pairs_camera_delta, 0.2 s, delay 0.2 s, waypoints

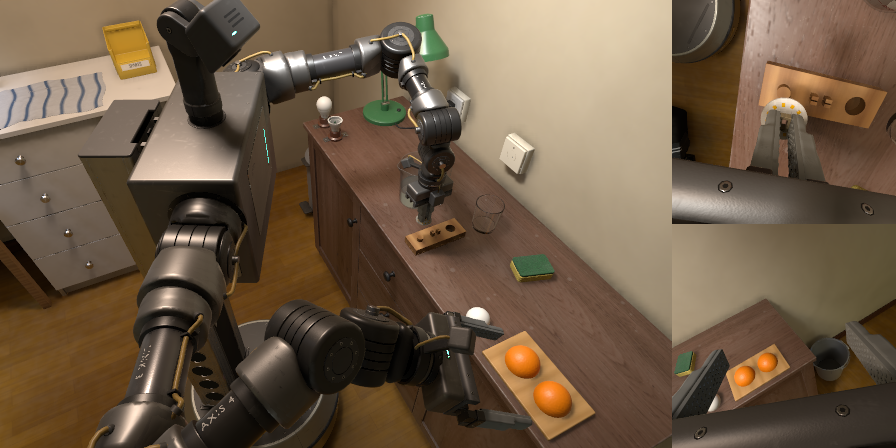R 220 196 585, 91 27 32, 3 73 -69, 110. L 239 -22 1208, 1 69 72, 91 -32 28, 9. Base. Camera 984, -1 -69 -72

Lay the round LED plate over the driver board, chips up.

R: position x=-1 y=+0 z=+0 | L: position x=-2 y=-81 z=-38 rotation rx=+0.3 ry=+3.9 rz=-3.8 grip=-2 | base forward=+0 left=+0 turn_left=+0.0
